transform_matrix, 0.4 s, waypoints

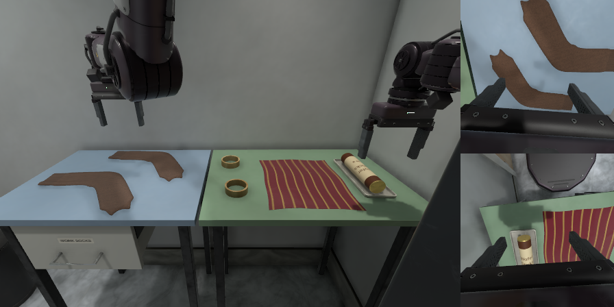R 317 -200 164, 0 0 -100, 0 100 0, 110. L 460 531 200, 0 0 -100, 0 100 0, 110. Base. Camera -156 167 379, 91 4 -42, 4 -100 -1
right matrix: -1.000 0.000 -0.002 0.317 0.000 1.000 -0.002 -0.200 0.002 -0.002 -1.000 0.164; gripper: 0.110
left matrix: -1.000 0.000 -0.002 0.460 0.000 1.000 -0.002 0.531 0.002 -0.002 -1.000 0.200; gripper: 0.110
base: 0.000 0.000 0.000

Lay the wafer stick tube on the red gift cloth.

right matrix: -0.990 0.010 0.139 0.393 0.010 1.000 -0.003 -0.226 -0.139 -0.001 -0.990 0.126; gripper: 0.072
left matrix: -0.950 0.312 -0.003 0.432 0.312 0.950 -0.001 0.436 0.002 -0.001 -1.000 0.173; gripper: 0.070
